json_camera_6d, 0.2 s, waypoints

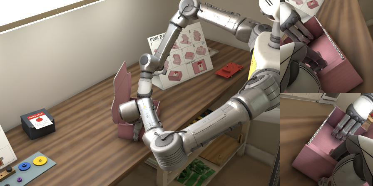R 31 76 1879, -2 85 52, -22 50 -84, 5, tips 17 40 133, 24 60 133, 6 62 133, -11 63 130. L -6 190 1710, -1 84 55, -23 53 -82, 50, tips 13 -16 134, 25 -83 135, 6 -83 135, -11 -85 131. Base. Camera 1063, 2 -86 -52
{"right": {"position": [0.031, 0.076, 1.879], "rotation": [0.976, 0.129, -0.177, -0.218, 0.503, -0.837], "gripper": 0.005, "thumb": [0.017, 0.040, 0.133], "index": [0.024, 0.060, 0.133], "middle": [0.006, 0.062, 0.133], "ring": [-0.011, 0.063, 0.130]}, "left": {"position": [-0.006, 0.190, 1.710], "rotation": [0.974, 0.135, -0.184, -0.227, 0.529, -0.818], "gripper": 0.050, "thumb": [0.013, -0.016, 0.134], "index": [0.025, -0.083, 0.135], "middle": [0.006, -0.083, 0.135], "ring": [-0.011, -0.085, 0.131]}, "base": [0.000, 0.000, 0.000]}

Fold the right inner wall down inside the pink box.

{"right": {"position": [0.030, 0.075, 1.876], "rotation": [0.976, 0.126, -0.175, -0.215, 0.501, -0.838], "gripper": 0.000, "thumb": [0.019, 0.068, 0.121], "index": [0.023, 0.049, 0.129], "middle": [0.006, 0.058, 0.132], "ring": [-0.011, 0.061, 0.130]}, "left": {"position": [-0.005, 0.198, 1.714], "rotation": [0.974, 0.130, -0.186, -0.227, 0.522, -0.822], "gripper": 0.054, "thumb": [0.013, -0.017, 0.135], "index": [0.025, -0.088, 0.136], "middle": [0.006, -0.086, 0.136], "ring": [-0.012, -0.086, 0.131]}, "base": [0.000, 0.000, 0.000]}
